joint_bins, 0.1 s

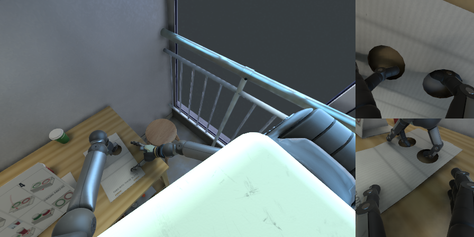R joints 5 19 -37 72 -22 5 89, 506 -1 26, 53 73 -43, 84 -52 15, 126, tips 0 -77 144, 23 74 147, 0 74 147, -23 74 147. L joints 26 -3 -24 53 8 -75 128, 600 127 8, 11 15 -98, 40 -91 -9, 52, tips 0 36 132, 23 -102 129, 0 -35 134, -23 -103 129. Torso joints 904. Base. Camera 111 -42 841, 48 -32 -82, -55 -83 0

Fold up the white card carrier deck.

128 128 128 128 128 128 128 254 128 128 128 128 128 128 128 128 128 128 128 128 130 127 130 125 127 128 127 106 128 128 128 128 128 128 128 128 128 128 128 128 128 128 128 128
